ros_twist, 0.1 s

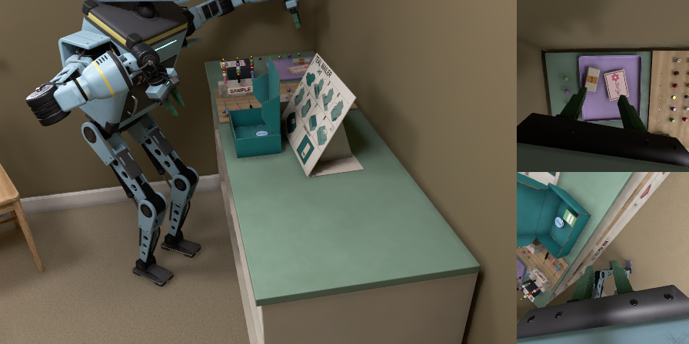R 415 -242 216, 14 37 -92, 5 -93 -37, 32. L 348 762 210, 25 11 -96, 42 -91 1, 57. Base. Camera 1446 -1422 918, -45 72 -53, 86 50 -5

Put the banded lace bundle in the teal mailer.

right_twist: {linear: {x: 0.000, y: 0.000, z: 0.000}, angular: {x: 0.00, y: 0.00, z: 0.00}}
right_gripper: {position: 0.032}
left_twist: {linear: {x: -0.020, y: 0.127, z: -0.181}, angular: {x: -0.01, y: -0.01, z: -0.05}}
left_gripper: {position: 0.057}
cmd_vel: {linear: {x: 0.000, y: 0.000}, angular: {z: 0.00}}
